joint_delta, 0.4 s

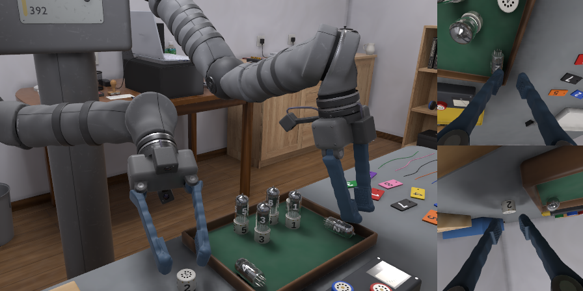R joints 39 -5 -59 70 0 -83 94, 692 67 47, 86 -9 -50, 10 99 0, 34. L joints 45 13 -7 66 46 -119 56, 690 370 46, 22 17 -96, -30 95 10, 26. Camera 1081 -72 346, -85 41 -34, 43 90 1

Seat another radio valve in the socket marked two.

L505488491490490508507500
